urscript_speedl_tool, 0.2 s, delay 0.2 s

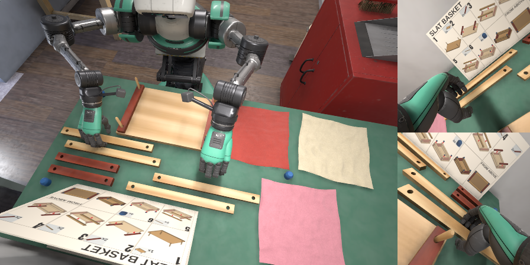R -339 688 355, 0 100 1, -16 1 -99, 36, tips 15 21 124, 21 73 125, 4 72 126, -12 73 122, -28 75 109. L 34 581 221, 0 100 0, 28 0 96, 37, tips 15 -21 124, 21 -73 126, 4 -73 125, -13 -74 121, -28 -76 110. Base. Camera 1511, 1 88 48, 100 -1 0

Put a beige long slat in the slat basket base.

speedl(in_tool([0.003, -0.005, 0.007, 0.00, 0.00, 0.00]), a=5) # right
rq_move(158) # right
set_thumb([0.000, 0.000, 0.000]) # right
set_index([0.000, 0.000, 0.000]) # right
set_middle([0.000, 0.000, 0.000]) # right
set_ring([0.000, 0.000, 0.000]) # right
set_little([0.000, 0.000, 0.000]) # right
speedl(in_tool([0.000, 0.000, 0.000, 0.00, 0.00, 0.00]), a=5) # left
rq_move(155) # left
set_thumb([0.000, 0.000, 0.000]) # left
set_index([0.000, 0.000, 0.000]) # left
set_middle([0.000, 0.000, 0.000]) # left
set_ring([0.000, 0.000, 0.000]) # left
set_little([0.000, 0.000, 0.000]) # left
set_base([0.000, 0.000, 0.00])
